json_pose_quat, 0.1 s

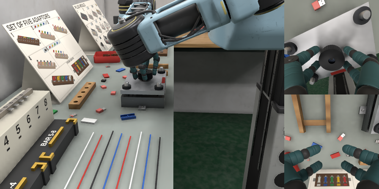R 412 -320 128, -1 1 -100, 1 100 1, 37, tips 19 -26 111, 19 26 111, -19 26 111, -19 -26 111. L 323 -99 84, 0 1 -100, -42 -91 -1, 48, tips 18 32 131, 19 -32 131, -19 -32 131, -19 32 131. Base. Camera 239 819 392, 10 -92 -39, -100 -10 -2
{"right": {"position": [0.412, -0.320, 0.128], "rotation": [0.003, -0.004, -1.000, -0.003], "gripper": 0.037, "thumb": [0.019, -0.026, 0.111], "index": [0.019, 0.026, 0.111], "middle": [-0.019, 0.026, 0.111], "ring": [-0.019, -0.026, 0.111]}, "left": {"position": [0.323, -0.099, 0.084], "rotation": [0.004, -0.977, 0.214, 0.000], "gripper": 0.048, "thumb": [0.018, 0.032, 0.131], "index": [0.019, -0.032, 0.131], "middle": [-0.019, -0.032, 0.131], "ring": [-0.019, 0.032, 0.131]}, "base": [0.000, 0.000, 0.000]}

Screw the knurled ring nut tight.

{"right": {"rotation": [0.003, -0.003, -1.000, -0.002], "gripper": 0.036}, "left": {"position": [0.323, -0.100, 0.084], "rotation": [0.003, -0.985, 0.173, 0.001]}}
